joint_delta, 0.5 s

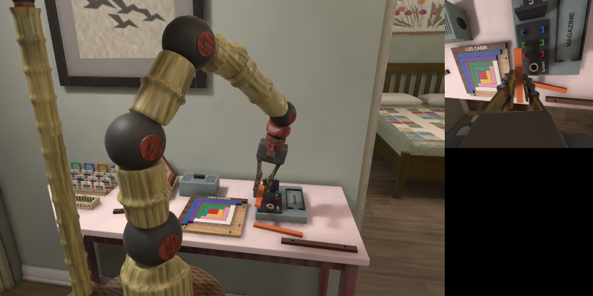R joints 19 -4 33 97 12 61 -38, 481 -100 109, -4 21 -98, 21 -95 -21, 17. Torso joints 19. Base. Camera -419 -391 596, 85 41 -33, 43 -90 -1

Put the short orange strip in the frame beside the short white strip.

R458474537562558461474494 B500500500
